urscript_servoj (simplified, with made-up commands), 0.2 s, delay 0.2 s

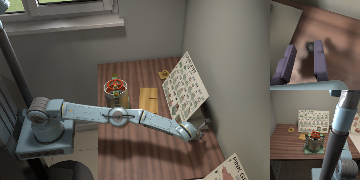R joints 9 88 -56 19 83 69 88, 885 -136 55, 64 37 -67, 50 -86 0, 33. Torso joints 514. Camera 468 -950 1153, 6 74 -67, 99 -12 -4
servoj([0.1654, 1.5431, -0.9690, 0.3333, 1.4564, 1.1999, 1.5445])
rq_move(138)
set_torso([0.514])

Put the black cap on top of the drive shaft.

servoj([0.1866, 1.5980, -0.9483, 0.2734, 1.4611, 1.1524, 1.5615])
